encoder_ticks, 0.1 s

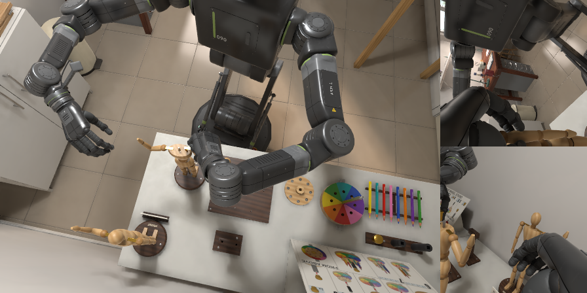R joints 73 54 -58 85 122 -57 -20, 536 -184 313, -6 57 -82, 68 62 38, 50, tips 15 14 125, 21 79 126, 4 80 125, -12 80 122, -27 82 109. L joints 89 30 -70 74 132 -98 -116, 459 66 312, 12 -50 -86, 94 33 -6, 10, tips 15 -33 124, 24 -57 125, 6 -59 125, -10 -43 56, -22 -42 51. Torso joints 322. Base. Camera 645 222 1033, -30 -14 -94, -43 90 0
2883,2667,1386,3020,3433,1405,1824,50,15,14,125,21,79,126,4,80,125,-12,80,122,-27,82,109,3056,2384,1248,2886,3555,936,725,10,15,-33,124,24,-57,125,6,-59,125,-10,-43,56,-22,-42,51,322,0,0,2048

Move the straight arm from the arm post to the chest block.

2883,2667,1386,3020,3433,1405,1824,50,15,14,125,21,79,126,4,80,126,-12,80,122,-27,82,109,3057,2377,1244,2878,3549,925,717,0,14,-46,120,22,-52,123,6,-51,121,-11,-43,55,-22,-42,51,322,0,0,2048
